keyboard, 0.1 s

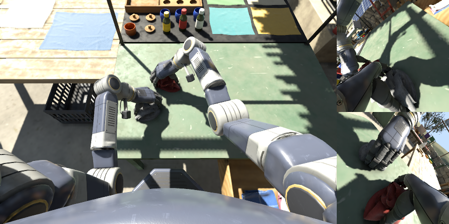R -18 663 479, -2 99 12, -99 0 -15, 92, tips 15 -14 122, 21 94 126, 4 93 125, -12 93 122, -28 86 109. L -88 664 338, 0 100 0, -94 0 -35, 91, tips 15 14 122, 21 -92 125, 4 -93 125, -13 -91 121, -28 -87 109. Base. Head 0 64. Camera 1480, 0 90 43, 100 0 0

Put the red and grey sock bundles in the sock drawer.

R> x21 thumb 0 3 -1 index 0 -3 0 middle 0 -2 0 ring 0 -3 0 L> x17 thumb 0 -2 -1 index 0 -3 0 middle 0 4 0 ring -1 -2 0
